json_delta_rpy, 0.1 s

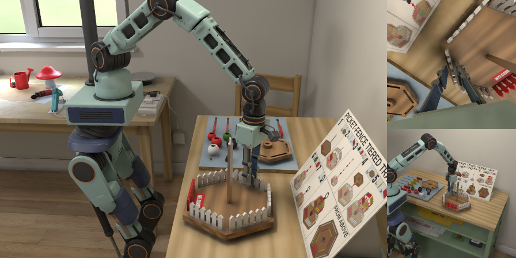R 515 -277 68, -2 0 -100, -55 -84 1, 24. Base. Camera 446 -1336 701, -9 91 -41, 100 9 -2

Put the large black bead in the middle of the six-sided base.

{"arm": {"position": {"x": 0.0, "y": 0.0, "z": 2.0}}}
